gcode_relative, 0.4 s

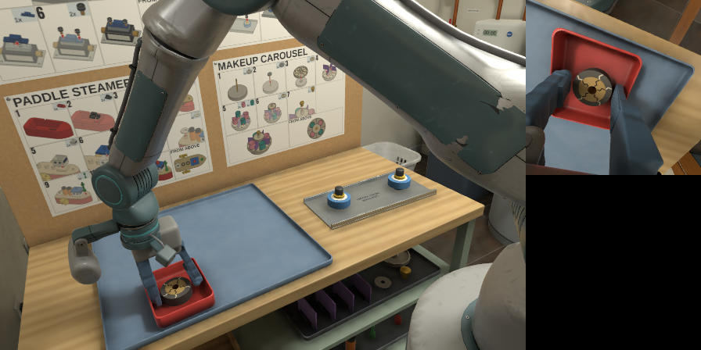R 537 282 28, 1 0 -100, 13 99 0, 64. Camera -20 404 528, 73 -51 -46, -60 -80 -8

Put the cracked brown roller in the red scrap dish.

G91 G1 X-0.1 Y0.6 Z64.8 A0.0 B0.0 C0.0 S88.6
